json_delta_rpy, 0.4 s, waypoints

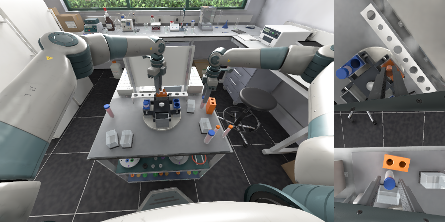R 636 -327 116, 0 0 -100, -97 26 0, 49. L 711 -40 154, 0 1 -100, 82 -57 -1, 17. Base. Camera 135 -13 599, 66 -9 -75, -14 -99 0

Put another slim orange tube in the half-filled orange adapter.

{"right": {"position": {"x": -0.2, "y": 0.0, "z": 0.4}}, "left": {"position": {"x": -0.5, "y": 0.0, "z": -11.2}, "rotation": {"roll": -0.1, "pitch": -0.2, "yaw": 0.1}, "grip": 0.00}, "base": {"forward": 0.1, "left": 0.1, "turn_left": 0.0}}
